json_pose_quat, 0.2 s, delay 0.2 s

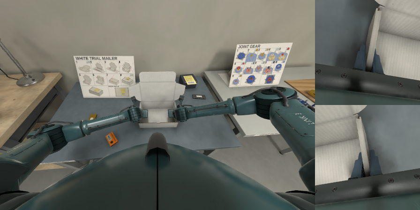R 520 -118 34, 62 -2 -78, 3 -100 5, 11. L 512 112 30, 59 2 -81, 2 -100 -1, 9. Base. Head 0 50. Camera 102 0 602, 65 0 -76, 0 -100 0
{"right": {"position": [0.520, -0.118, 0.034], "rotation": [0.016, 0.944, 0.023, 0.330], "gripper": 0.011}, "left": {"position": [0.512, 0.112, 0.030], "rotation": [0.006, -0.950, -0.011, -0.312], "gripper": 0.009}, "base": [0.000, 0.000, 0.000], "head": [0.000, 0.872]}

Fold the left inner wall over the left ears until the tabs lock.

{"right": {"position": [0.522, -0.126, 0.011], "rotation": [0.092, 0.942, 0.042, 0.321], "gripper": 0.025}, "left": {"position": [0.513, 0.111, 0.027], "rotation": [0.006, -0.946, -0.008, -0.325], "gripper": 0.006}}
